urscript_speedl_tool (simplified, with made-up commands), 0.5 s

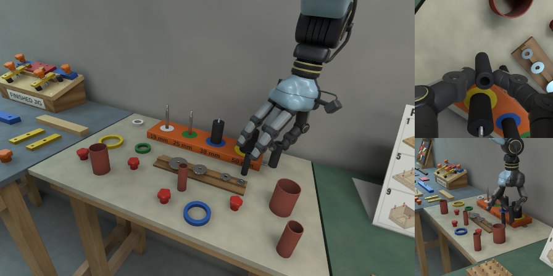R 220 255 464, -3 100 -2, -92 -4 -40, 17, tips 0 -21 175, 30 100 175, 0 20 177, -30 100 175. Camera 384, 6 49 87, 99 -12 0

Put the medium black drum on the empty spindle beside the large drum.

speedl(in_tool([-0.182, 0.110, -0.103, 0.00, -0.01, -0.03]), a=5)
rq_move(251)
set_thumb([0.000, 0.000, 0.000])
set_index([0.000, 0.000, 0.000])
set_middle([0.000, 0.000, 0.000])
set_ring([0.000, 0.000, 0.000])
